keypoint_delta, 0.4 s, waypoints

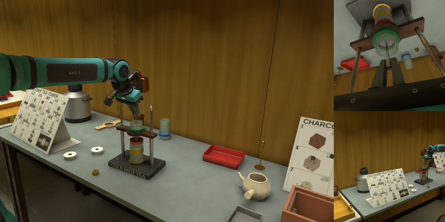R -124 356 1034, 28 88 39, -81 0 59, 12. Base. Camera 610, 0 32 95, 100 -1 0

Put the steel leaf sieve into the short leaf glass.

R500518501491500505509500491
